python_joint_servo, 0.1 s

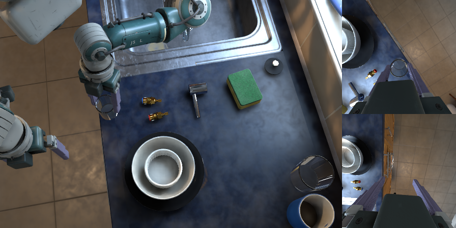R joints 81 9 -80 69 -102 95 -121, 394 -34 184, 0 0 -100, 0 -100 0, 80. L joints 32 34 -60 127 40 -100 42, 256 95 85, 15 -8 -99, -50 -87 0, 48. Torso joints 713. Camera 602 200 903, -34 6 -94, 18 98 0
right.servo_j([1.407, 0.152, -1.391, 1.204, -1.779, 1.655, -2.113])
right.gripper.move(0.080)
left.servo_j([0.552, 0.600, -1.054, 2.222, 0.691, -1.748, 0.724])
left.gripper.move(0.048)
torso.move(0.713)

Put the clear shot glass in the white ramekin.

left.servo_j([0.589, 0.596, -1.018, 2.246, 0.749, -1.802, 0.731])
left.gripper.move(0.039)
